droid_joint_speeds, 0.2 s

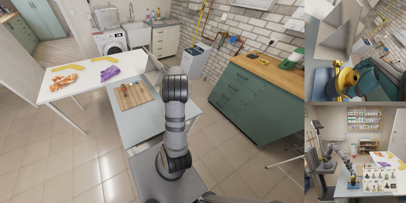R joints 13 25 -25 99 3 22 14, 484 -298 146, -1 1 -100, 67 -75 -1, 49, tips 13 8 105, 18 70 106, 4 69 105. Torso joints 577. Base. Head -26 50. Camera 8 124 695, 58 -28 -77, -44 -90 0

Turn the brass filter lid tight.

[1.92, 0.15, 1.83, -0.25, 1.10, 0.40, -2.97, 0.39, 0.000, 0.000, 0.000, 0.000, 0.000, 0.000, 0.000, 0.000, 0.000, 0.000, 0.000, 0.000, 0.00, 0.00, 0.00]
